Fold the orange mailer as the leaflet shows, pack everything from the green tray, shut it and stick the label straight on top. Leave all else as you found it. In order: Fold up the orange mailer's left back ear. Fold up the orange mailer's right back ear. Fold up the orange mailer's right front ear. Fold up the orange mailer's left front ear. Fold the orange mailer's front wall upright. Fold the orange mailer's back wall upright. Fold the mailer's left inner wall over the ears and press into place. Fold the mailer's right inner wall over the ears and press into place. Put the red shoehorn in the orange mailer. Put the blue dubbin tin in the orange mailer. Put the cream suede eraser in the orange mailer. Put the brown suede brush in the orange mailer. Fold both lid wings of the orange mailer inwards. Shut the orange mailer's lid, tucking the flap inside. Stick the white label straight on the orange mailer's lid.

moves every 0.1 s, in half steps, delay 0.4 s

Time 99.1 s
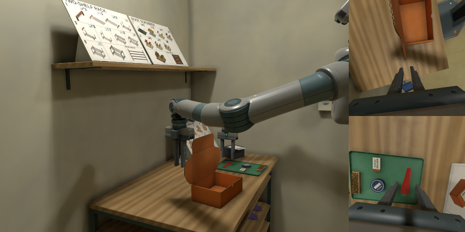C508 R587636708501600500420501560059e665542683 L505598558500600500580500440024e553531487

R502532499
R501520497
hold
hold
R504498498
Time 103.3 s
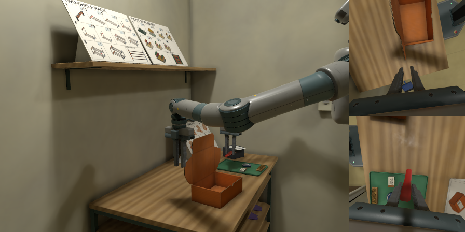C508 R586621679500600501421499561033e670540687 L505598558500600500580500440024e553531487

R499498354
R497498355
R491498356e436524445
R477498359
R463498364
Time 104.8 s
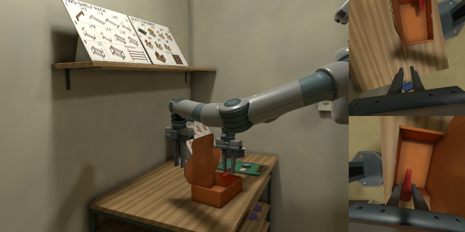C508 R565623597501600500420501560033e631552646 L504598557500600500580500440024e553531487

R504558503
R503542501
R503524501
hold
hold
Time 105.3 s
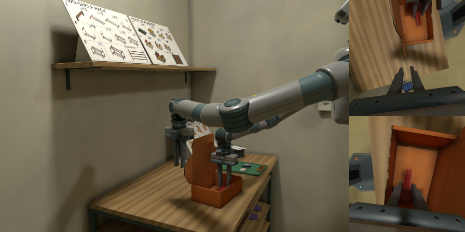C508 R561641593501600500420501560033e632559638 L504598557500600500580500440024e553531487

R504500503
hold
hold
hold
hold
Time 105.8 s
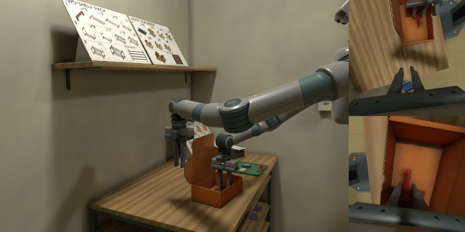C508 R561646593500600500420500560033e632560637 L504598557500600500580500440024e553531487

R504498503
hold
hold
hold
R503498501500500500510
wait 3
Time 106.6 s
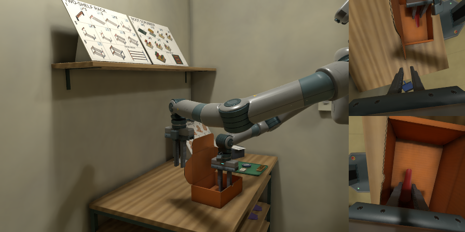C508 R561646593500600500420500560033e633561637 L504598557500600500580500440024e553531487

R503492501
R503460501e490480512
R503422501e486466525
R503386501e482454534
R509374504e484450540
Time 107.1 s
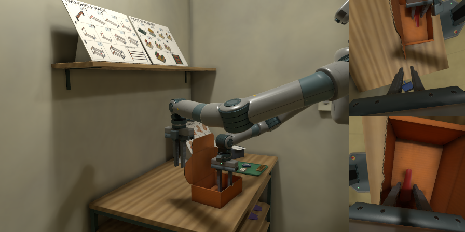C508 R561646593500600500420500560043e633561637 L504598557500600500580500440024e553531487

R532392531
R559424562
R583458587
R595480602
R598492611
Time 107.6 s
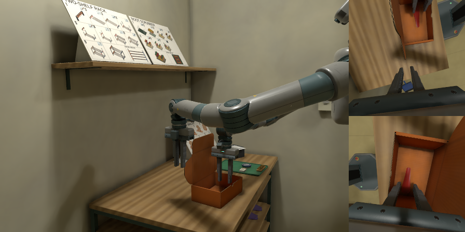C508 R562626595499600500420499560043e631552645 L504598557500600500580500440024e553531487

R594498616
R587500620
R579500623
R571498630500502500500
R564498633
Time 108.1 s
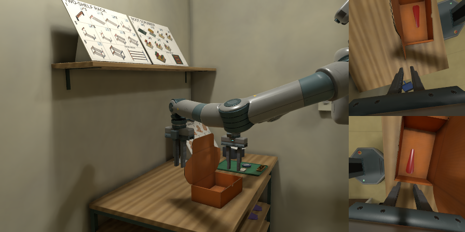C508 R580621615499600500420499560043e648551667 L504598558500600500580500440024e553531487

R559498636e588464565
R557498637
R555498636
R556498635
R556498635502502499500
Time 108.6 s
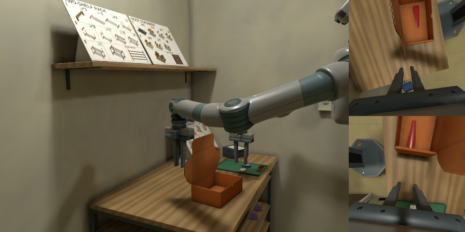C508 R593621639499600500420500560043e665548680 L504598558500600500580500440024e553531487

R555498636
R555498636
R554502634
R551514625
R546532611
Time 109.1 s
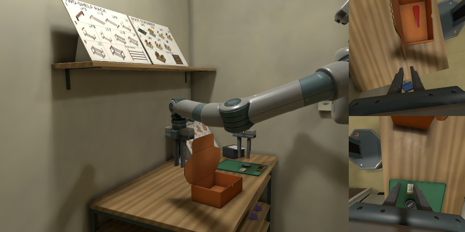C508 R604621667500600500420500561043e683541692 L505598558500600500580500440024e553531487

R534546579
R522552547
R511538521
hold
hold
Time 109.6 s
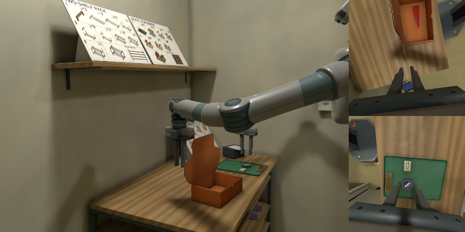C508 R614624694500600500421500561043e697536696 L505598558500600500580500440024e553531487

hold
R501498497
hold
hold
hold
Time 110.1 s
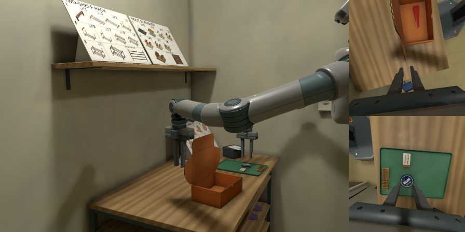C508 R616631698500600500421500561043e698538696 L505598558500600500580500440024e553531487

hold
R500496496
R497496495
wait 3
R503520496500502500539
R503540496e482516491
R503550496
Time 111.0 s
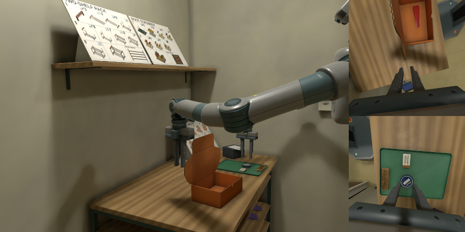C508 R616631698500600500421500561043e698538695 L505598558500600500580500440024e553531487

R501546497
R501540497500500500500
R502536499
R501534497
R502530499
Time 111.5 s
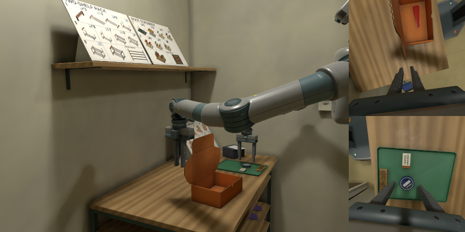C508 R616638697500600500421500562082e696541694 L505598558500600500580500440024e553531487

R501520497
R502510499
hold
hold
hold
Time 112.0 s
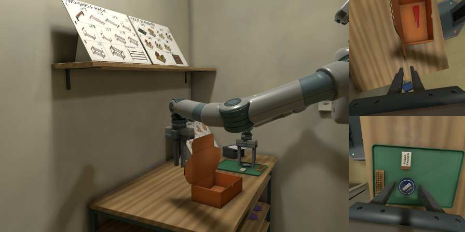C508 R616645697500600500421500562082e694544692 L505598558500600500580500440024e553531487

R501498497500500500493
hold
R502498499500500500493
R502498499500500500493
R502496499500500500493
R501496497500500500493
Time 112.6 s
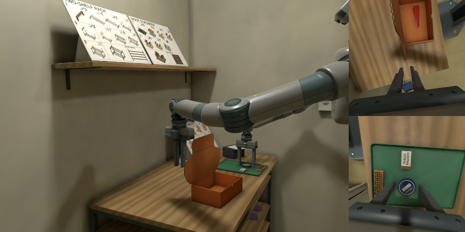C508 R616646697500600500421500562078e694544692 L505598558500600500580500440024e553531487

R501496497500500500493
R501498497500500500493
hold
R502498499500500500493
R502496499500500500493
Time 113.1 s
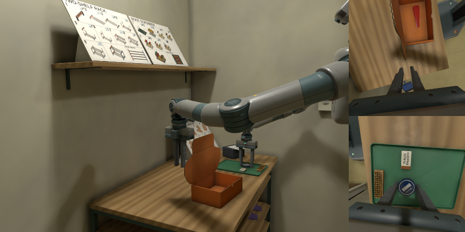C508 R616646697500600500421500562061e694544692 L505598558500600500580500440024e553531487

R502488499
R501476497
R501460497
R501452497
R502460499
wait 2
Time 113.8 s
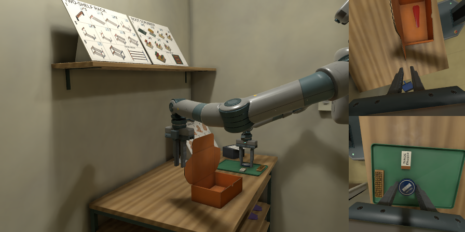C508 R616644697500600500421501562058e694544692 L505598558500600500580500440024e553531487

hold
hold
R501462493
R499426485
R491404460
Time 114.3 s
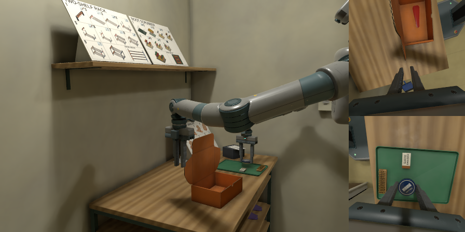C508 R616638697500600500421501562058e696541694 L505598558500600500580500440024e553531487

R483408428
R474434397e469490500
R468460377e452506491
R464482365e441520481
R462492362e435530475
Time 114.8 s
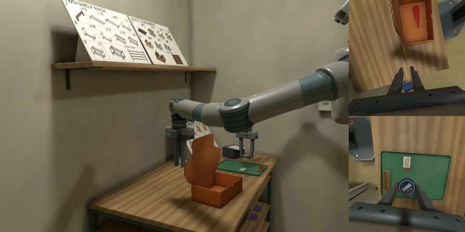C508 R614626692500600500421500562058e697537696 L505598558500600500580500440024e553531487

R462496362e430534469
R464498361500498500500e425536464
R464498361
R464498361
R464498361
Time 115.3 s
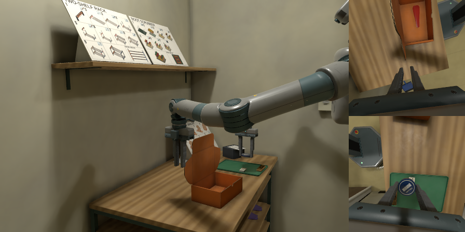C508 R607621666500600500421500562058e686540693 L504598558500600500580500440024e553531487

R464498361
R461498363
R454498364
R444496369
R433496375
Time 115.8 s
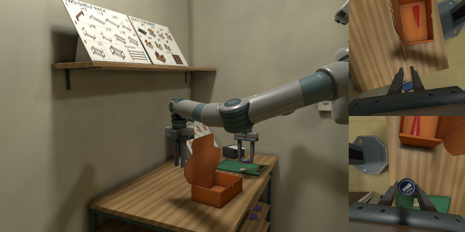C508 R599621637500600500421500561058e670548683 L504598558500600500580500440024e553531487

R422496383498498501500
R412498390
R403498399e399494401
R399498404
R397496405
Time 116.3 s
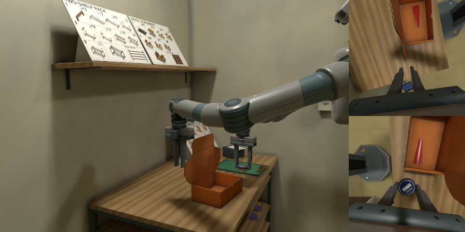C508 R586621610501600500421501561058e650554666 L504598557500600500580500440024e553531487

R397496405
R398496407
R400500410
R410524422
R429554437
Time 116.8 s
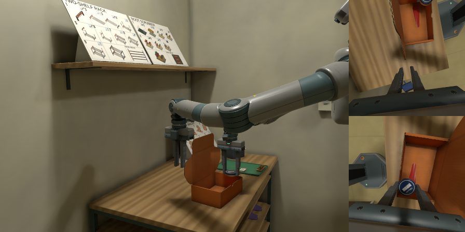C508 R565621590502600499420502560058e630552644 L504598557500600500580500440024e553531487

R457584464
R480598483
R496592497
R502576504
R504556503
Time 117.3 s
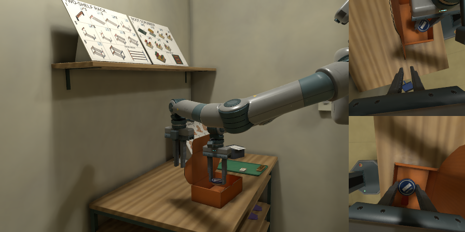C508 R548626575502600499420502560058e619549624 L504598557500600500580500440024e553531487

R504542503
hold
R505512502
hold
hold
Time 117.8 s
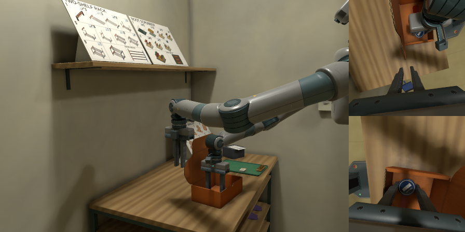C508 R546644574501600499420501560058e620555612 L504598557500600500580500440024e553531487

hold
hold
hold
hold
R505496502
hold
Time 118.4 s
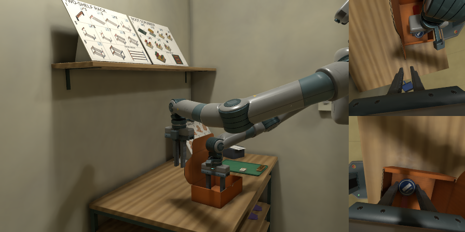C508 R547646574500600499420501560058e620556612 L504598557500600500580500440024e553531487

hold
hold
R504498503500500500510
hold
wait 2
R504490500
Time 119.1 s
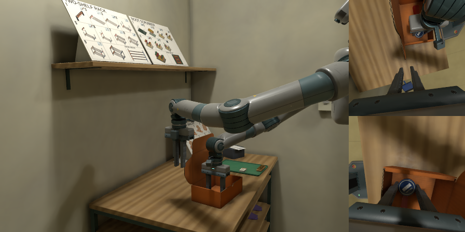C508 R547646574500600499420501560058e621556612 L504598557500600500580500440024e553531487

R504460500e491482514
R503424501e487470531
R503390501
R510378506
R533392526498498501500
R561422552496498502500
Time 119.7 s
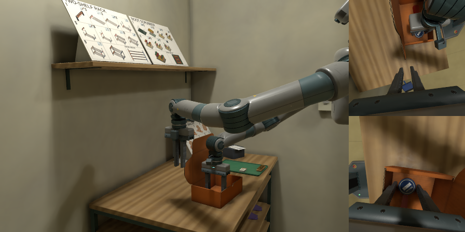C508 R547641574500600500420500560068e620554615 L504598557500600500580500440024e553531487

R588456574495498503500
R601480587493498504500
R609492592492498502500e587520629
R610498592492498502500e594516625
R610500592492498502500
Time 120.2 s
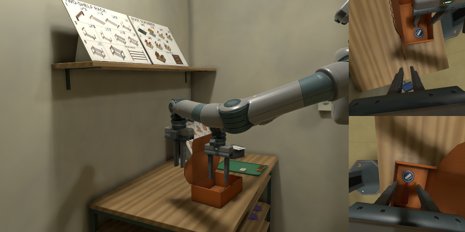C508 R552622579498600499420500560068e621550628 L504598557500600500580500440024e553531487

R611502593493498504500
R607500598493498504500
R601500603493498504500
R589498612492498502500
R578498620494498501500
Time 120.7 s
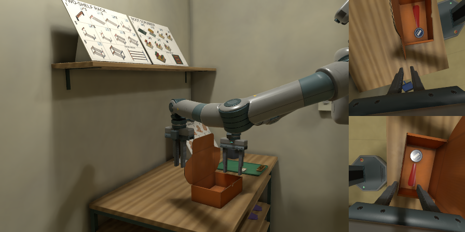C508 R576621599495600493419500558068e644554660 L504598557500600500580500440024e553531487

R562498625495498503500
R549498630495498503500
R540498635495498503500
R535498637495498503500
R532498636496498505500
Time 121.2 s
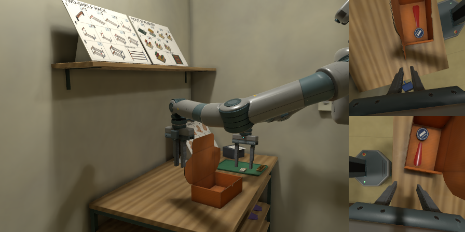C508 R593621623492599488418500557068e668552680 L505598558500600500580500440024e553531487

R532498636496498505500
R530498637496498505500
R531502635495500503500e557466527
R528516625494500505500e546476519
R526534611494498505500
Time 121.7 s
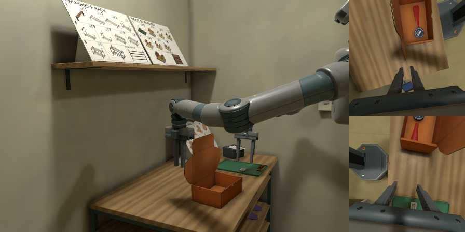C508 R600621651490598484417501556068e687545691 L505598558500600500580500440024e553531487

R520548578494498505500
R511552544496498505500
R505538518
hold
hold
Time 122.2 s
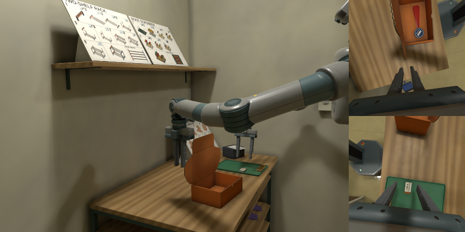C508 R606626676487597479416501555068e697540694 L505598558500600500580500440024e553531487

hold
hold
hold
hold
R498498496
hold
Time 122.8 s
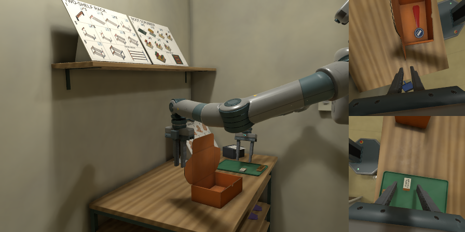C508 R606631678486597478416500554068e698542694 L505598558500600500580500440024e553531487

hold
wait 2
R499522498500500500486
R497546499500498500500
R499558498
R499554498
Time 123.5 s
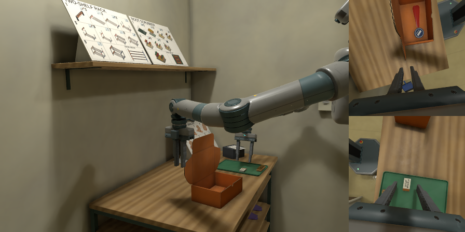C508 R606631678486597478416500554068e698542694 L505598558500600500580500440024e553531487

R502548499
R502542499
R501528497
hold
hold
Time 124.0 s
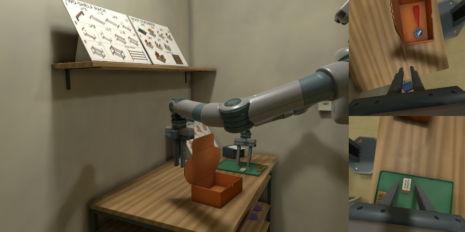C508 R605641678487597478416501554054e695547691 L504598558500600500580500440024e553531487

R502500499
hold
hold
R501498497501500502493
hold
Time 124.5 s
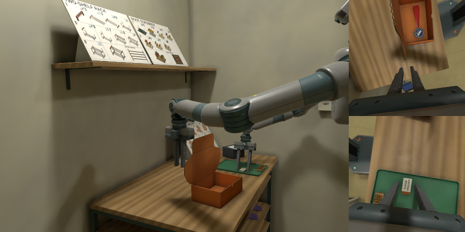C508 R605645678487597478416501554054e694549690 L505598558500600500580500440024e553531487

R501498497500500500493
hold
R502496499500500500493
hold
R502498499500500500493
hold
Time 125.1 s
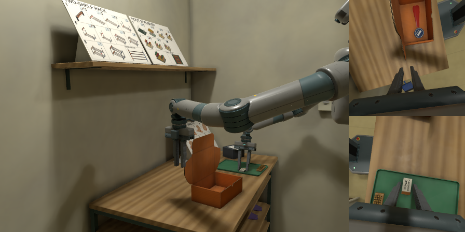C508 R605645678486597478416500554041e694549690 L505598558500600500580500440024e553531487

R501498497500500500493
hold
R501492497500500500493
R501484497
R502468499
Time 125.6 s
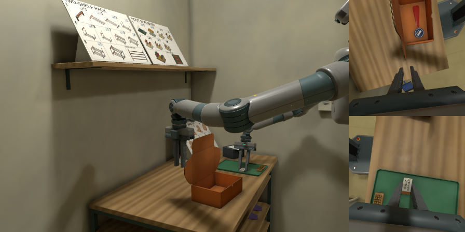C508 R605645678486597478416500554029e695549690 L505598558500600500580500440024e553531487

R502454499
R502454499
hold
R501484497
hold
hold
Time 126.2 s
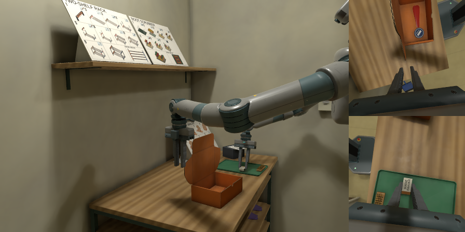C508 R605641678486597478416500554029e695548691 L505598558500600500580500440024e553531487

hold
R499462494500514500500
R498430488500526500500e513470516
R492412472500538500500
R488418450500544500500
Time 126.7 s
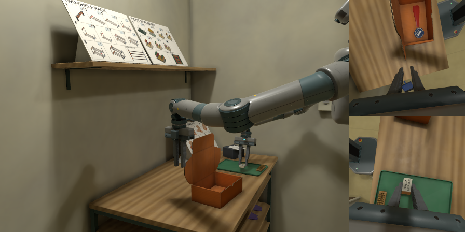C508 R605637678486597478416500554029e696546692 L505598558500600500580500440024e553531487

R481438424500548500500
R475458400500550500500
R473478381500550500500
R470490372500550500500
R466494369498550501500
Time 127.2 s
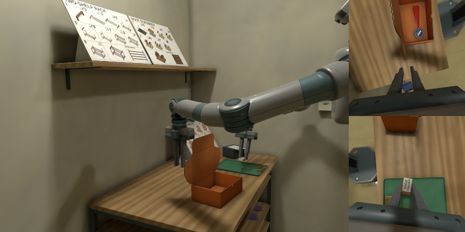C508 R604624673482597482429500571029e699541694 L505598558500600500580500440024e553531487

R463496371498550501500
R455498382498550501500
R447498392500550500500
R442498409500550500500
R437498422500550500500
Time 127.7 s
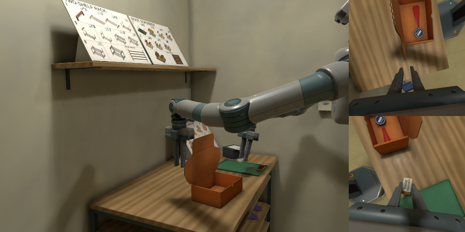C508 R596621646476597490462500593029e690550688 L505598558500600500580500440024e553531487

R432498434500550500500e409536432
R429498440501550502500
R424496445501550502500
R422496446501550502500
R421496446501550502500
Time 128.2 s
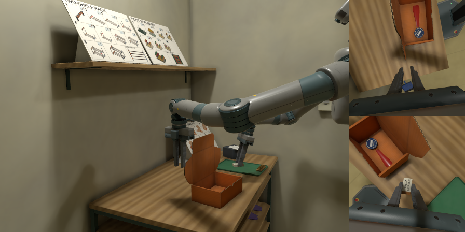C508 R585621629475597498494500600029e676559678 L504598558500600500580500440024e553531487

R422496446500550500500
R423496447500548500500
R426500448501548502500
R434520455501542502500
R447546462501534502500
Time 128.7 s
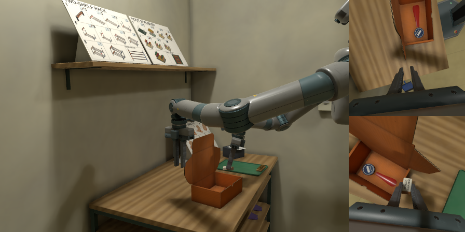C508 R569621617476597507530500595029e657565662 L504598557500600500580500440024e553531487

R467576476501522502500e476516440
R486598489e496522457
R497594499
R503580501
R504558503
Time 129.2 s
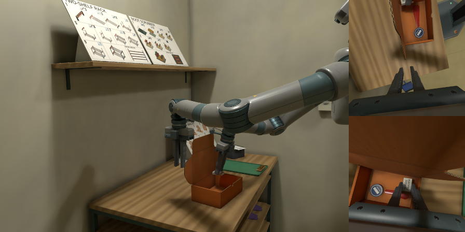C508 R554625608480597515557500582029e642567643 L504598557500600500580500440024e553531487

R504544500
R504526500
hold
hold
R504502503
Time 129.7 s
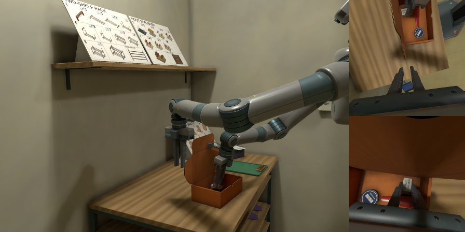C508 R553643607479597516560500580029e643572636 L504598557500600500580500440024e553531487

hold
hold
R504502503499500498510
hold
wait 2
R503478501
